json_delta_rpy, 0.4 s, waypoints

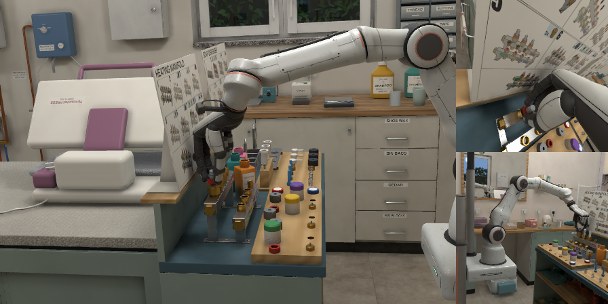R 735 34 1030, 1 0 -100, 67 -74 1, 17, tips 20 44 177, 34 83 178, 9 82 178, -14 60 80, -31 60 72. Base. Camera 450 1349 1435, 17 -95 -25, -98 -17 -5

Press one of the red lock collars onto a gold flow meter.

{"arm": {"position": {"x": 0.3, "y": 0.2, "z": -7.8}, "grip": 0.01, "thumb": {"thumb_x": 3.9, "thumb_y": 36.0, "thumb_z": -13.0}, "index": {"index_x": -4.0, "index_y": -17.0, "index_z": -7.0}, "middle": {"middle_x": -1.1, "middle_y": -17.1, "middle_z": -8.1}, "ring": {"ring_x": -0.3, "ring_y": 0.4, "ring_z": -0.4}, "little": {"little_x": 0.6, "little_y": -0.1, "little_z": 0.0}}}
